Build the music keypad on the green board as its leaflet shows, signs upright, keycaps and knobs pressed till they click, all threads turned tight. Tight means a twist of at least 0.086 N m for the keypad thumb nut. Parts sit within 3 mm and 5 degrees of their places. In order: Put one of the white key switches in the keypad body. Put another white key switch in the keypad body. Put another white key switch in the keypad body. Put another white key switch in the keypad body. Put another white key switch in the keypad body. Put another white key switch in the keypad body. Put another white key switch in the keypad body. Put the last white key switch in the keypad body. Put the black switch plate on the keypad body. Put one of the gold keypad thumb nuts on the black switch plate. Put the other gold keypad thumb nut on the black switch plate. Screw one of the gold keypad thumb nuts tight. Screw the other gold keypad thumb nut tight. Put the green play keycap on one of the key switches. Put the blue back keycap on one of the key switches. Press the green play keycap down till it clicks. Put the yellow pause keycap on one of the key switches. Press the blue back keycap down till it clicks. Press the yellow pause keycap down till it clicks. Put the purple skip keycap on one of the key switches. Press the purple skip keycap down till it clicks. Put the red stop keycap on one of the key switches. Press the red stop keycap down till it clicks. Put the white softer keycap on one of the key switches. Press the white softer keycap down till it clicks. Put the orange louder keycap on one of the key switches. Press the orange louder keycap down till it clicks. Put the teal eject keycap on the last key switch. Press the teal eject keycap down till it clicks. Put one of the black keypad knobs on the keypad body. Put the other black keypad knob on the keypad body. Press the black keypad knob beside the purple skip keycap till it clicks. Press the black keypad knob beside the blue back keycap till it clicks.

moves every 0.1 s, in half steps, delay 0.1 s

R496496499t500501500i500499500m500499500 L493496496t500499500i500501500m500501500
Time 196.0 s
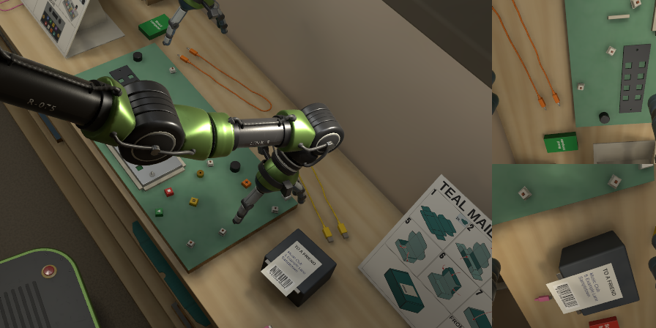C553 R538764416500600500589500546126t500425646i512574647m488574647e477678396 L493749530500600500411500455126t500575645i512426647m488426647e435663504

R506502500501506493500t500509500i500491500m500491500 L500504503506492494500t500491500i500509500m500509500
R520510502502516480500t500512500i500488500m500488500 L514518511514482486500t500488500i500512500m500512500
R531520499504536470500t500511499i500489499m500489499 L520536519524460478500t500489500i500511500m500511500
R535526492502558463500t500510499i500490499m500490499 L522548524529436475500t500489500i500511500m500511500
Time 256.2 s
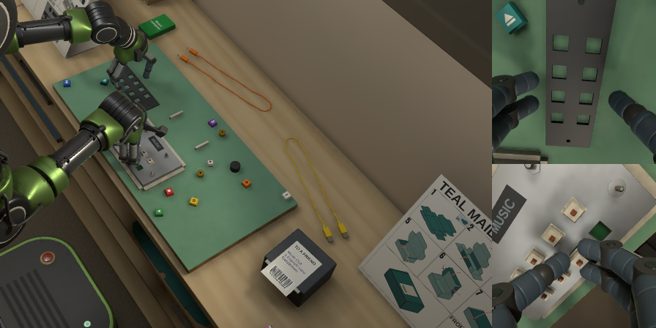C553 R460792467500600500485500401007t500488645i512512646m488512646e414717377 L453792528500600500581500559060t500539645i512462646m488462647e363718481

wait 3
R499502498
hold
hold
R499498498
hold
hold
R499500498
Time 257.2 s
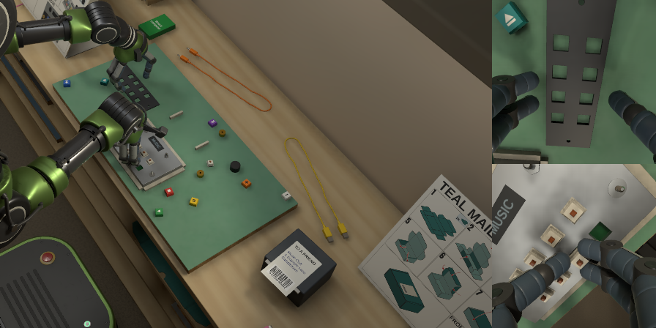C553 R460793467500600500485500401007t500488645i512512646m488512646e414717377 L453792528500600500581500559060t500539645i512462646m488462647e363718481

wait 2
Rt500504499i500496499m500497499
Rt500501500i500499500m500499500
Rt500499500i500501500m500501500
R499500498t500498500i500502500m500502500
Rt500496500i500504500m500503500
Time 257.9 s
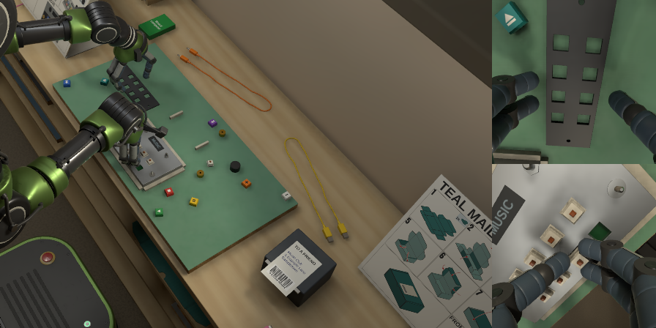C553 R460793467500600500485500401009t500487645i512513647m488513647e414717377 L453792528500600500581500559060t500539645i512462646m488462647e363718481

Rt500496500m500504500
Rt500496500i500504500
Rt500497500m500503500
hold
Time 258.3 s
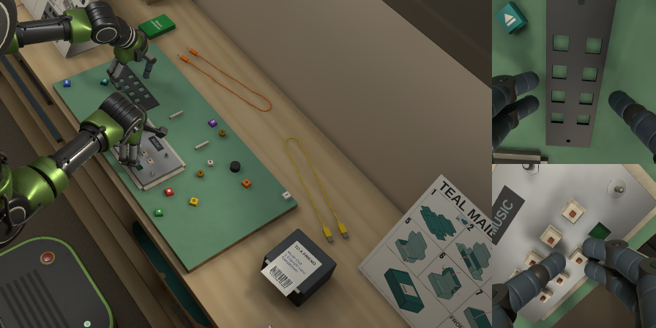C553 R460793467500600500485500401016t500483645i512517646m488517646e414717377 L453792528500600500581500559060t500539645i512462646m488462647e363718481

Rt500498500m500502500
R499498498m500501500
R499490498t500499500
R499482498m500499500
R499468498i500499500
R499464498
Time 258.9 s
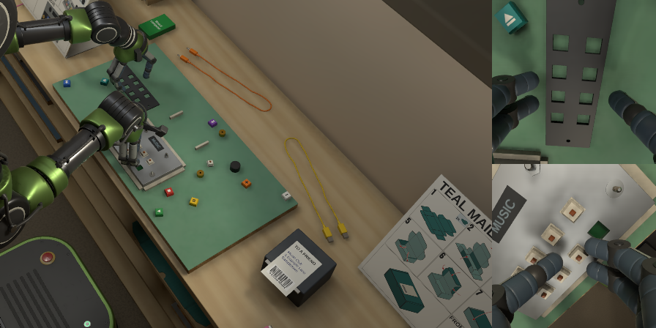C553 R460791466500600500485500401019t500482645i512518646m488518646e414717377 L453792528500600500581500559060t500539645i512462646m488462647e363718481

R499470498
hold
hold
Ri500501500
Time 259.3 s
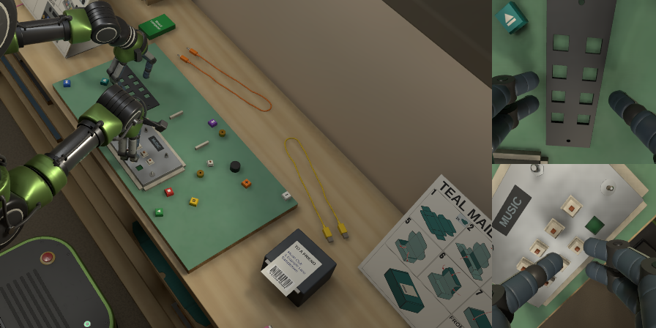C553 R460787466500600500485500401018t500482645i512517646m488517646e414717376 L453792528500600500581500559060t500539645i512462646m488462647e363718481

hold
Rt500499500i500502500m500502500
R510494500500492500500t500493500i500507500m500507500
R528488501500478500500i500507500m500507500
R562486503500454500500
R598490504500428500500
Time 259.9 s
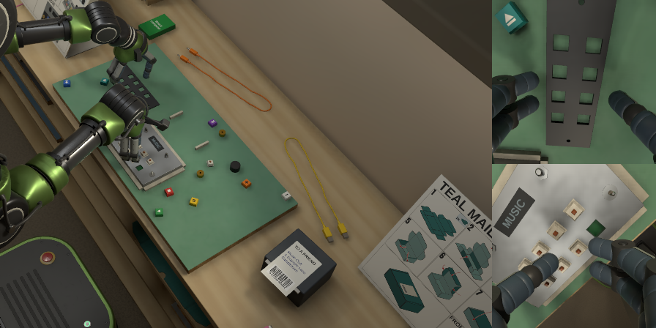C553 R463786466500600500492500400030t500476645i512523646m488523646e415718379 L453792528500600500581500559060t500539645i512462646m488462647e363718481

R625496507500410500500
R639502509500400500500
R643508508502398499500
R642514506500398500500
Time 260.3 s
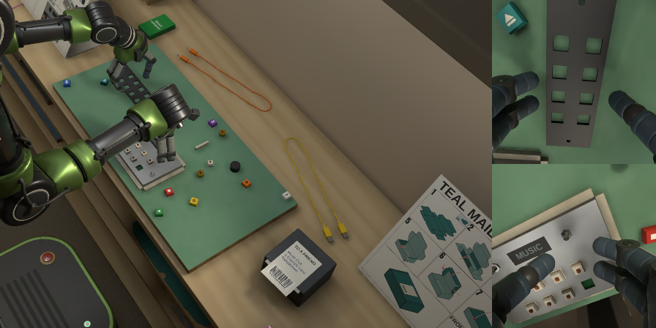C553 R481786467500600499535499406033t500475645i512524647m488524646e425718392 L453792528500600500581500559060t500539645i512462646m488462647e363718481

R624520505500410500500
R595522504501430502500
R558520501500454500500
R527518500500476500500
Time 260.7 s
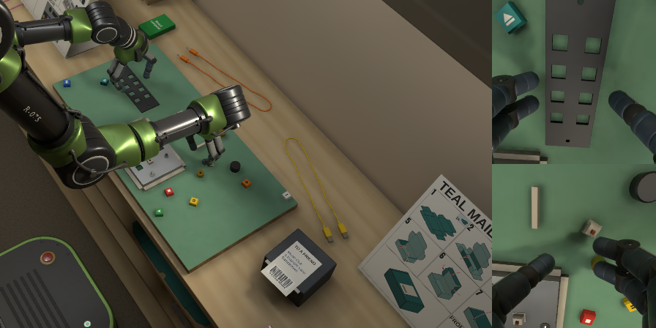C553 R504790469500600500580500440033t500475645i512524647m488524646e451711410 L454792528500600500581500559060t500539645i512462646m488462647e363718481

R507512500
hold
hold
hold
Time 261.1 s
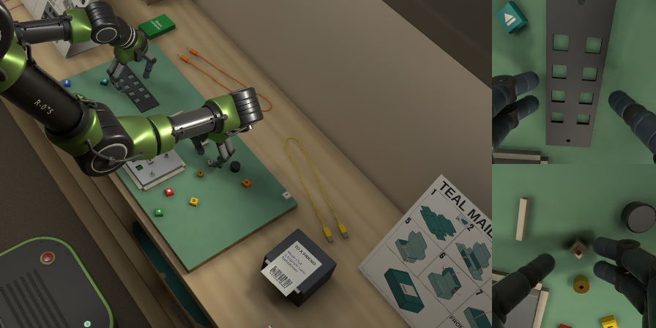C553 R506792469500600500584500446033t500475645i512524647m488524646e454710412 L453792528500600500581500559060t500539645i512462646m488462647e363718481

R499500498i500499500
R497510500t500504500i500495500m500495500
R496522498
R496526498t500504500i500495500
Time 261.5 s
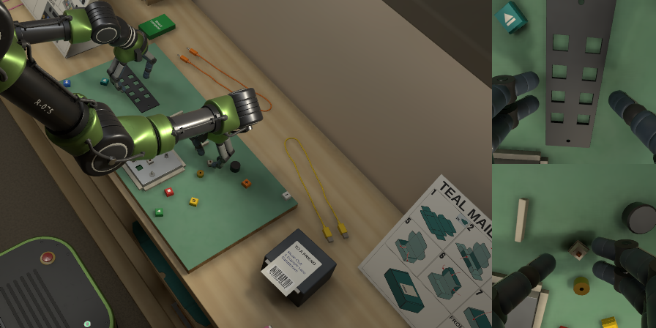C553 R506794469500600500584500446027t500477645i512521647m488521646e454710412 L453792528500600500581500559060t500539645i512462646m488462647e363718481

R497524500t500504500i500495500m500495500
R499514498t500504500i500495500m500495500
Rt500504500i500495500m500495500
Rt500504500i500495500m500495500
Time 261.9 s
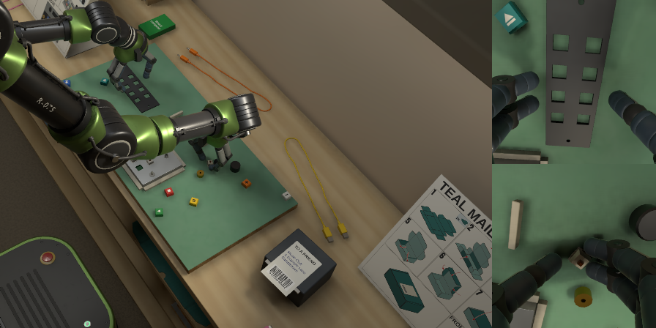C553 R506797469500600500584500446017t500482645i512516647m488516646e455709413 L453792528500600500581500559060t500539645i512462646m488462647e363718481

Rt500504500i500495500m500495500
R497500500t500504500i500495500m500495500
Rt500504500i500495500m500495500
R497494500t500499500i500499500m500499500
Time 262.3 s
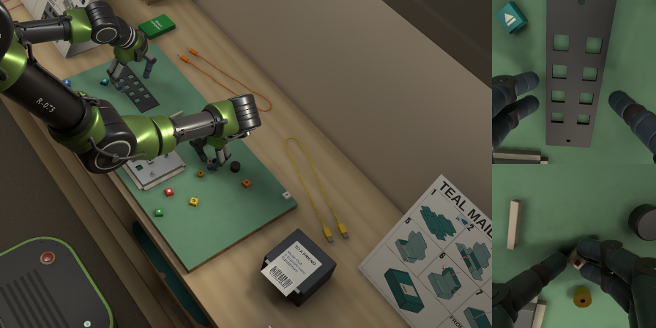C553 R506797469500600500584500446009t500485645i512512647m488512647e455709413 L453792528500600500581500559060t500539645i512462646m488462647e363718481

R497488500t500503499i500498499m500498499
R497474500t500505498i500497498m500497498
R496462498500504500500
R482454496500514500500t500505498i500496499m500496499
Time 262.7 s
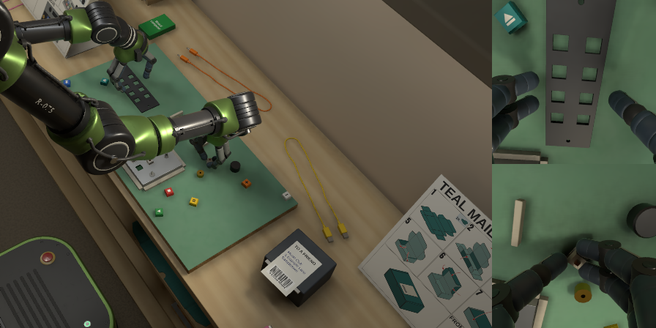C553 R506794469500600500584500446008t500486645i512511646m488511646e454710412 L453792528500600500581500559060t500539645i512462646m488462647e363718481

R461452492500530500500
R426458485500556500500m500496499
R397466479500578500500
R376478475500594500500
